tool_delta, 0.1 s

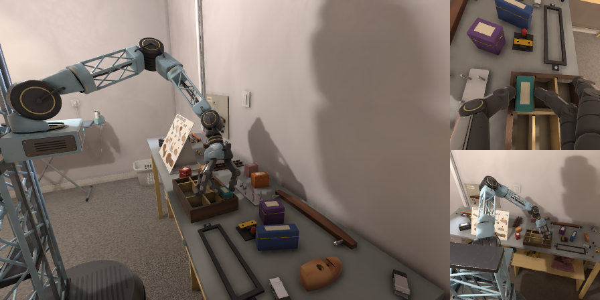R -8 385 748, 17 83 -53, -90 -8 -42, 36, tips 0 -30 175, 30 100 174, 0 29 178, -30 99 174. Camera 463, 0 30 95, 100 2 0

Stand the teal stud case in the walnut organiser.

R500500500500500500506t500496500i500499500m500502500r500500500
